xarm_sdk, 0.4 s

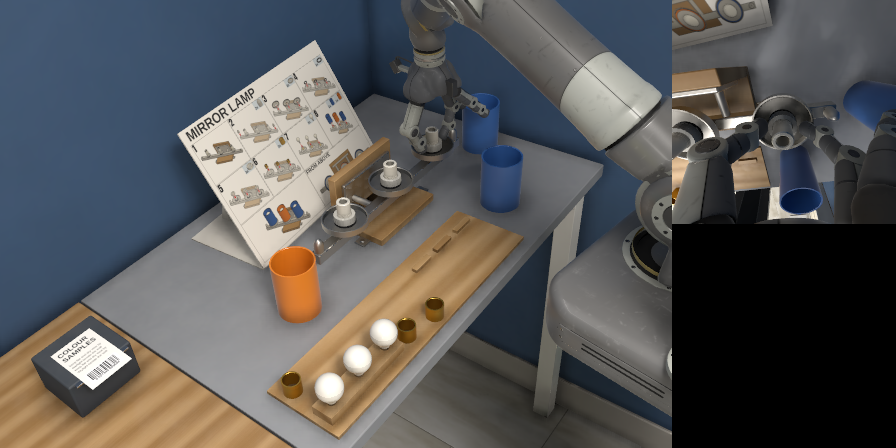R 668 -174 110, 0 -3 -100, -2 -100 3, 41, tips 0 -33 176, 30 124 158, 0 31 178, -30 125 157. Base. Camera -240 796 948, 62 -48 -62, -66 -74 -9
arm.set_servo_cartesian([668.0, -174.3, 109.8, 178.5, 0.1, -1.0])
arm.set_gripper_position(229)
arm.move_thumb(0.0, -33.4, 175.7)
arm.move_index(30.3, 123.6, 158.1)
arm.move_middle(0.0, 30.9, 178.0)
arm.move_ring(-30.3, 124.9, 156.8)
base.move(0.0, 0.0, 0.0)

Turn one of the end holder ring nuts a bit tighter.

arm.set_servo_cartesian([668.1, -174.0, 108.9, 178.3, 0.1, -1.1])
arm.set_gripper_position(103)
arm.move_thumb(0.0, -8.0, 167.2)
arm.move_index(30.3, 115.1, 165.4)
arm.move_middle(0.0, -5.6, 163.2)
arm.move_ring(-30.3, 116.5, 164.1)
base.move(-0.1, 0.0, 0.0)
